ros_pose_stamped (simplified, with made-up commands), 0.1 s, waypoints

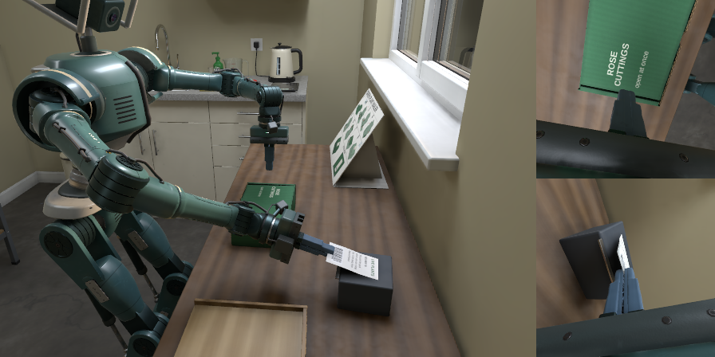R 654 -272 105, 96 -12 -26, 26 -3 96, 0. L 481 101 149, 0 -13 -99, -100 2 0, 0. Base. Camera 619 -1022 618, -12 90 -41, 99 12 -2
right_pose: {position: {x: 0.6539, y: -0.2722, z: 0.1053}, orientation: {x: 0.596, y: 0.526, z: 0.399, w: 0.456}}
right_gripper: {position: 0.0000}
left_pose: {position: {x: 0.4808, y: 0.1013, z: 0.1488}, orientation: {x: 0.699, y: -0.712, z: 0.045, w: 0.047}}
left_gripper: {position: 0.0000}
base: {forward: 0.0000, left: 0.0000, turn_left: 0.000}

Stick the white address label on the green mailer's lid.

right_pose: {position: {x: 0.6432, y: -0.2706, z: 0.1424}, orientation: {x: 0.596, y: 0.526, z: 0.399, w: 0.457}}
left_pose: {position: {x: 0.4803, y: 0.1013, z: 0.1494}, orientation: {x: 0.700, y: -0.712, z: 0.044, w: 0.044}}
left_gripper: {position: 0.0002}
base: {forward: 0.0003, left: 0.0006, turn_left: 0.000}
